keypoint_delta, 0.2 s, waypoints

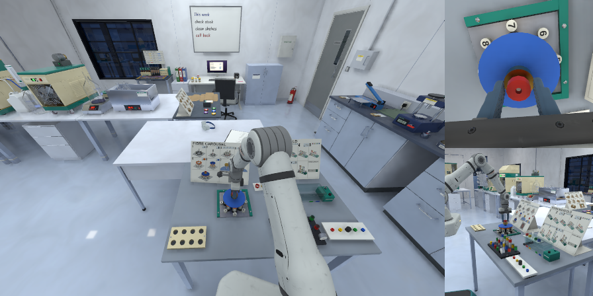R 71 738 542, 0 100 0, 5 0 100, 39. Base. Camera 857, 0 60 80, 100 0 0

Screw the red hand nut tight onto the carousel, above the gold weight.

R500500500528499506472499495 B500500500
